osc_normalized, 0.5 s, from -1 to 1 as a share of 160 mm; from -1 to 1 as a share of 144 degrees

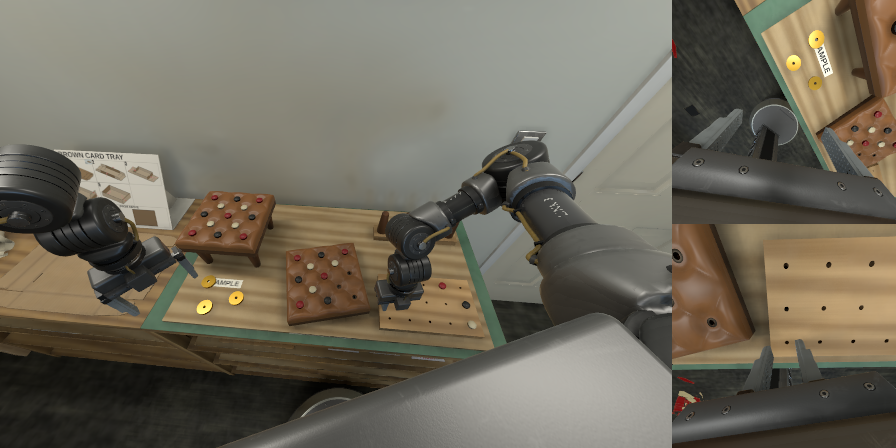R 338 -247 95, 0 0 -100, -15 -99 0, 32. L 440 272 283, 0 0 -100, 48 -88 0, 110. Base. Head -16 49. Camera 126 -20 751, 63 -18 -75, -27 -96 0

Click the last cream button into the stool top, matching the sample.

[-0.289, -0.653, -0.026, 0.000, 0.000, 0.000, 0.43, 0.000, 0.000, 0.000, 0.000, 0.000, 0.000, -1.00, 0.000, 0.000, 0.000, 0.000, 0.000]
